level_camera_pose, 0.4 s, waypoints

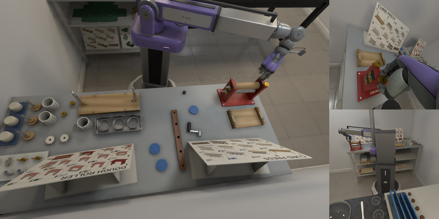R 609 669 549, 1 100 0, -58 0 -81, 17, tips 14 30 121, 23 62 122, 5 61 122, -8 29 68, -16 31 59. Base. Camera 1705, 6 90 43, 100 -7 0
R652667387501600500442500419017t500500500i500500500m500500500r500500500l500500500 B500500500

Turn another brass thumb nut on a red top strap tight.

R652667387500600499422499437003t503513496i499497500m500494498r500500495l500500498
